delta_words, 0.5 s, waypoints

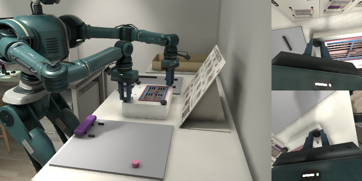R -52 376 1024, 0 100 0, -86 0 52, 25. L 166 376 1236, 0 100 -1, -56 0 -83, 25. Base. Camera 462, -1 32 95, 100 2 0

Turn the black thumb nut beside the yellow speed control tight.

R near 1 ccw 39 open 15 L right 0 ccw 39 open 10 B500500500
